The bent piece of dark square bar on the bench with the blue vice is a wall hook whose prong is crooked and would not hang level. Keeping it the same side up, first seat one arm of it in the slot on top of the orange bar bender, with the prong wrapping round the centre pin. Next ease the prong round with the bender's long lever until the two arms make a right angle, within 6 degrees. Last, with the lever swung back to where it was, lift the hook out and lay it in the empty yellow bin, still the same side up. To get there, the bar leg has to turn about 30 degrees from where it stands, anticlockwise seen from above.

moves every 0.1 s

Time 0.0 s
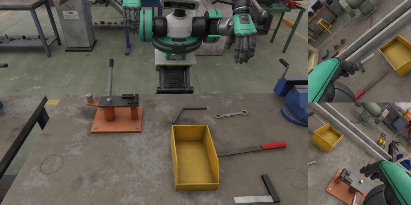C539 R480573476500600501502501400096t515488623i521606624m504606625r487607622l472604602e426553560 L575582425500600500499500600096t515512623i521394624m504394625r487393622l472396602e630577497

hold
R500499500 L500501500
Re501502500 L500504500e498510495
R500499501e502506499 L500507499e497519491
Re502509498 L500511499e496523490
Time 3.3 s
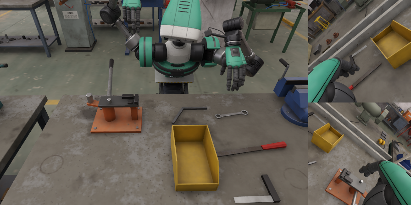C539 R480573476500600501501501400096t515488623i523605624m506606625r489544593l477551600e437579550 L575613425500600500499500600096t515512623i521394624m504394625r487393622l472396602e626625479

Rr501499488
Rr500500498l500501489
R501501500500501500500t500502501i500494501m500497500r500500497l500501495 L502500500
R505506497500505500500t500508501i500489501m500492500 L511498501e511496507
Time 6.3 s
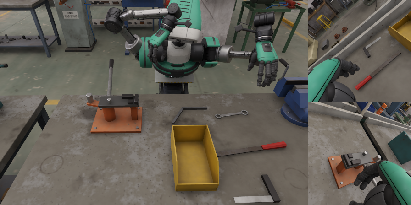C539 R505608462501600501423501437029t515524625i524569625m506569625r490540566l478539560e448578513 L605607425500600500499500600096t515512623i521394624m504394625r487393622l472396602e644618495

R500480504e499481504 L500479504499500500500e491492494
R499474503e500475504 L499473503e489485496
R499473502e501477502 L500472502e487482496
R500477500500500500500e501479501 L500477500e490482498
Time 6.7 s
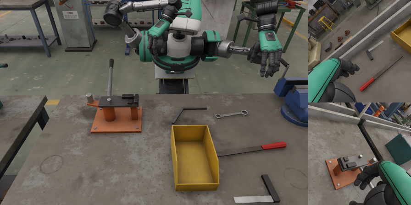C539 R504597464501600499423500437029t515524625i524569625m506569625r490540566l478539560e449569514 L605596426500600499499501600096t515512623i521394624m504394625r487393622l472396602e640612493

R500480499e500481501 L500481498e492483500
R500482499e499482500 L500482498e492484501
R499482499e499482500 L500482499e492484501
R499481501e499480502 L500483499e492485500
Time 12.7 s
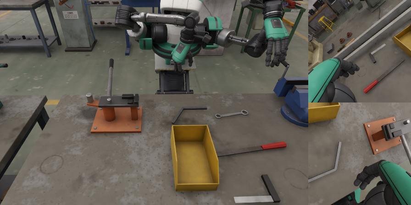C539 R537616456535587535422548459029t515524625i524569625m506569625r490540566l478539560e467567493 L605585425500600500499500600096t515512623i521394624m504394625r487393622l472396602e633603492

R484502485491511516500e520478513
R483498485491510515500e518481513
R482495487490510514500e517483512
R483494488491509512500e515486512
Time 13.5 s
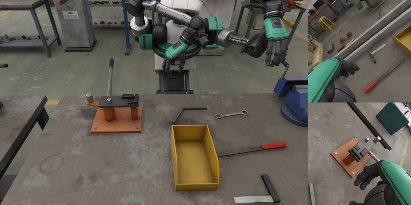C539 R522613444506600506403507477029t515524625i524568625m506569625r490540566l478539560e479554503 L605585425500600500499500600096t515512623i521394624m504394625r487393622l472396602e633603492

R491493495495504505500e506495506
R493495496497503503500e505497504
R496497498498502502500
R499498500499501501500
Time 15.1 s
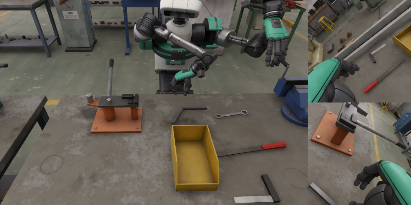C539 R533645443500600500406500535029t515524625i524568625m506569625r490540566l478539560e494579486 L604585425500600500499500600096t515512623i521394624m504394625r487393622l472396602e633603492

R512529501500514500500e508533488
R508520501500510499500e504525492
R504510501e500513496
hold
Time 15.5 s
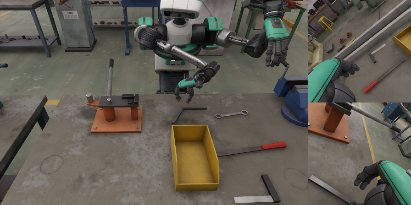C539 R537654443500600500413500549029t515524625i524568625m506569625r490540566l478539560e496590482 L605585425500600500499500600096t515512623i521394624m504394625r487393622l472396602e633603492

R500501501500500500500
hold
hold
R498510500e497508497
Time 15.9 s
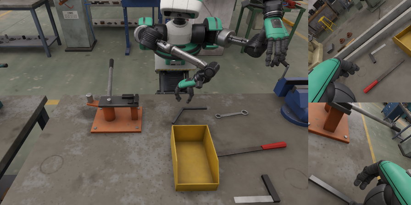C539 R537654443500600500413500549029t515524625i524568625m506569625r490540566l478539560e496590482 L605585425500600500499500600096t515512623i521394624m504394625r487393622l472396602e633603492

R496521501t500502500e492516495
R495530501t500501500i500499500m500499500e490526493
R496533501t500501500e490530494
R497529501e494527495
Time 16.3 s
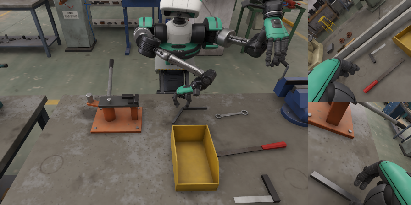C539 R535666444500600500413500548027t515525625i524568625m506569625r490540566l478539560e493600479 L604585425500600500499500600096t515512623i521394624m504394625r487393622l472396602e633603492

R498521500e495520498
R500510501e499511499
hold
hold
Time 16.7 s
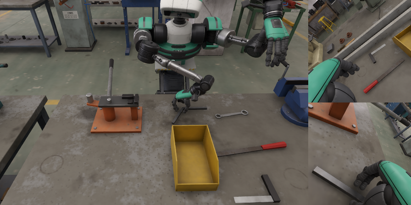C539 R535671444500600500413500549027t515526625i524568625m506568625r490540566l478539560e492605479 L605585425500600500499500600096t515512623i521394624m504394625r487393622l472396602e633603492

R500500500
R500501500
R500502500
R500503500
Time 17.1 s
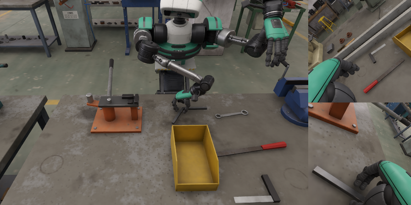C539 R535672444500600500413500548027t515526625i524568625m506568625r490540566l478539560e492606479 L605585425500600500499500600096t515512623i521394624m504394625r487393622l472396602e633603492

R500504500
R500505501
R500505501
R500500500
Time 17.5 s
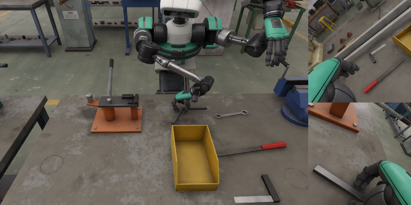C539 R535673444500600500413500549027t515526624i524567625m506568625r490540566l478539560e492606479 L605585425500600500499500600096t515512623i521394624m504394625r487393622l472396602e633603492

hold
R500500500
hold
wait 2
Rt500505500i500495500m500495500
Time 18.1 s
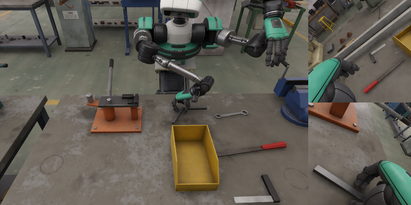C539 R535673444500600500413500548027t515526625i524568625m507568625r490540566l478539560e492606479 L605585425500600500499500600096t515512623i521394624m504394625r487393622l472396602e633603492

hold
Rt500506500i500495500m500495500
Rt500505500i500495500m500495500
Rt500505500i500495500m500495500
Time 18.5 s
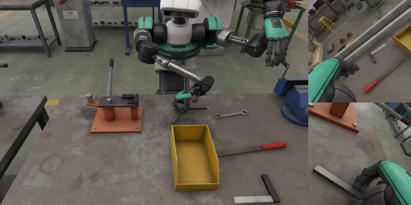C539 R535673444500600500413500548017t515530625i524562625m506563625r490540566l478539560e492606479 L605585425500600500499500600096t515512623i521394624m504394625r487393622l472396602e633603492

Rt500506500i500495500m500495500
Rt500506500i500494500m500495500
Rt500507500i500499500m500499500
Rt500510497i499495498m499496498r500500499l501500499
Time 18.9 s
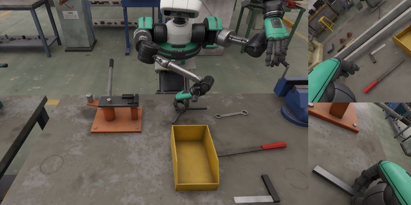C539 R535673444500600500413500548009t515534626i524558626m507558626r490540566l478539560e492606479 L605585425500600500499500600096t515512623i521394624m504394625r487393622l472396602e633603492

Rt502520492i498491496m499491495r500500497l501500497
Rt503528487i497486494m499487493
Rr500500497l501500497
Rt503528488i497485494m499487494r500500497l501500497
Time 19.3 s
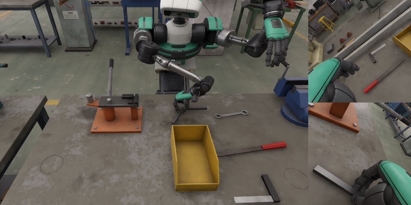C539 R535673444500600500413500548006t515536625i524557625m506557625r490540563l479539557e492606479 L605585425500600500499500600096t515512623i521394624m504394625r487393622l472396602e633603492

Rr500500497
Rr500500497l500500498
Rr500500497l500500498
hold
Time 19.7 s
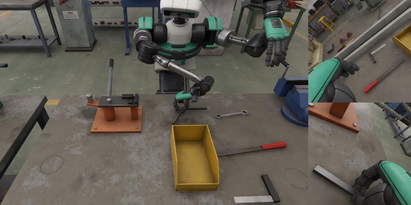C539 R535673444500600500413500548006t515536625i524557625m506557625r490540559l479539554e492606479 L605585425500600500499500600096t515512623i521394624m504394625r487393622l472396602e633603492

R499494501r500501498l500501498
R498481500e497486501
R495468499e498471502
R489460499r500501499l500501499e494460505
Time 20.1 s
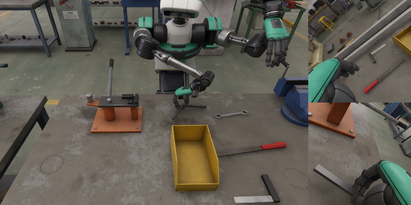C539 R533664444500600500412500548006t515535625i524557625m506557625r490540558l479540552e491600479 L605585425500600500499500600096t515512623i521394624m504394625r487393622l472396602e633603492

R481458498e488460506
R471458496e477467506
R465461495r499501499l500501499e471474507
R462461494e471475508
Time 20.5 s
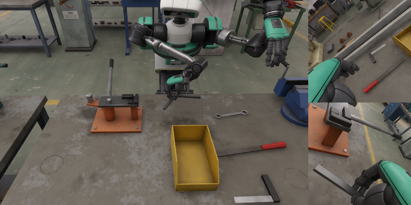C539 R521647442500600500413500548006t515535625i524557625m506557625r490542557l478541551e483585482 L605585425500600500499500600096t515512623i521394624m504394625r487393622l472396602e633603492

R460463494e474472512
R458465494r500502499e476471515
R455469493e475476515
R451477491500501500500e473484513
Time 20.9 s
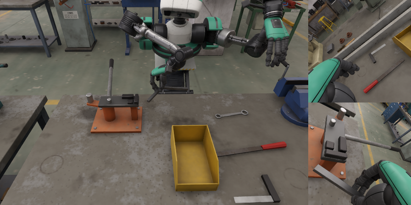C539 R502633439500600500413500549006t515535625i524556625m506557625r490543556l478542551e471574488 L605585425499600500499500600096t515512623i521394624m504394625r487393622l472396602e633603492

R449486490e472492511
R447494490500502500500e471498509
R446498489500503500500e473501508
R446498489
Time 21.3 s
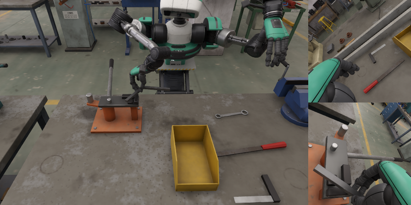C539 R479631434500600500414500551006t515535625i524556625m506557625r490543556l478542551e459572492 L604585425500600500499500600096t515512623i521394624m504394625r487393622l472396602e633603492

R447499490500502501500
R447498490500503501500
R447499490499503500500
R446499489499502500500
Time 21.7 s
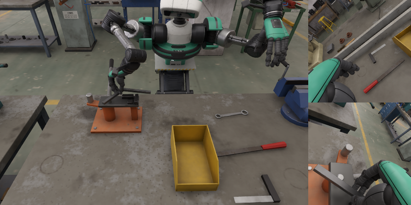C539 R456631430500600500416500555006t515535625i524556625m506557625r490543556l478542551e450575495 L605585425500600500499500600096t515512623i521394624m504394625r487393622l472396602e633603492

R447499489500502500500
R448499490500502501500
R455499492499502501500
R465498494499502500500
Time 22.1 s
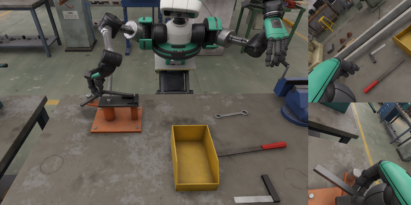C539 R435632426500600501418500557006t515535625i524556625m506557625r490543556l478542551e445579496 L604585425500600500499500600096t515512623i521394624m504394625r487393622l472396602e633603492

R478498496
R491498498
hold
hold
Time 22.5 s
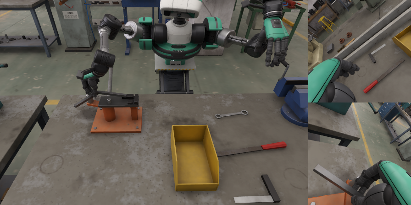C539 R431631425500600500418500557006t515535625i524556625m506557625r490543556l478542551e445580495 L604585425500600500499500600096t515512623i521394624m504394625r487393622l472396602e633603492

hold
hold
hold
hold
hold
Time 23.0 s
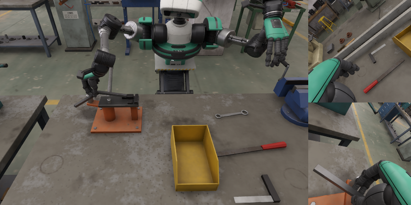C539 R431631425500600500418500557006t515535625i524556625m506557625r490543556l478542551e445580495 L604585425500600500499500600096t515512623i521394624m504394625r487393622l472396602e633603492

R501507500500498500500
R501515499500497500500
R500517499500497500500
R500514500
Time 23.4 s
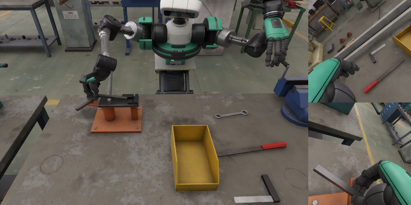C539 R431637424500600500416500555006t515535625i524556625m506557625r490543556l478542551e444582495 L604585425500600500499500600096t515512623i521394624m504394625r487393622l472396602e633603492

R501509500500498499500
R501505499500498499500
R501501499500497500500
R501499498500496500500t502528487
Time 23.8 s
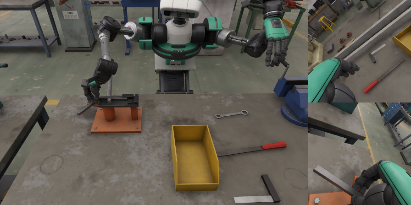C539 R431640424500600501415500552006t515536625i524557625m506557625r490543556l478542551e443583495 L604585425500600500499500600096t515512623i521394624m504394625r487393622l472396602e633603492

R501499498500496500500
R501499498500496500500
R501498499500496500500
R501498499499496500500
